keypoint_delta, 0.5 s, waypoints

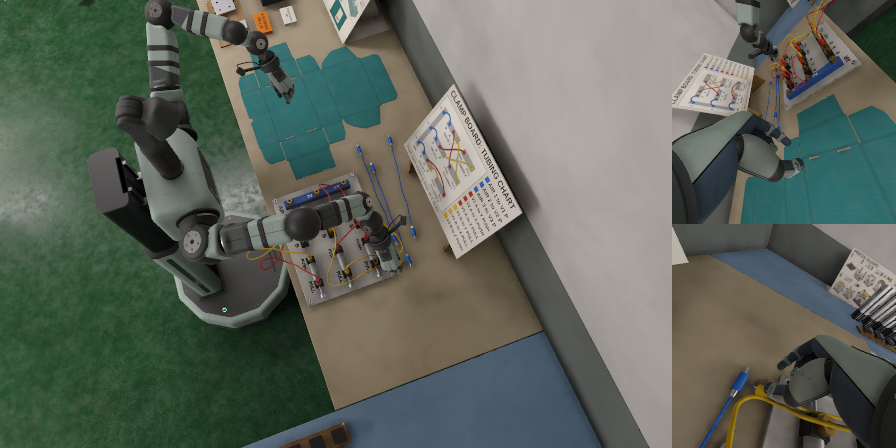R 137 1563 429, 36 93 7, 15 1 -99, 13, tips 13 22 104, 13 58 105, 5 36 62, -8 34 56. L -227 1420 953, -1 100 0, -72 0 69, 13, tips 12 -22 104, 13 -57 106, 6 -37 62, -8 -34 55. Base. Camera 2408, -4 94 34, 100 4 0

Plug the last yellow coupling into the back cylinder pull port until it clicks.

R495514517501501495499501504t500500500i500500500m501500500r500500500 L500500500497500504503500497t500500500i500500500m500500500r500500499 B500500500
